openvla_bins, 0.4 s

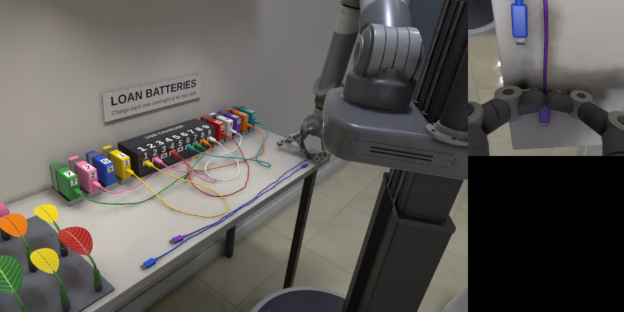R 289 5 1365, -13 86 49, -72 -42 55, 0, tips 0 -13 158, 30 125 157, 0 9 160, -30 122 160. Base. Camera 608, 8 -89 -46

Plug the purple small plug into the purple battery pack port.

128 121 124 128 128 128 0 128 128 127 128 123 132 128 124 126 128 125 130 128 128 128
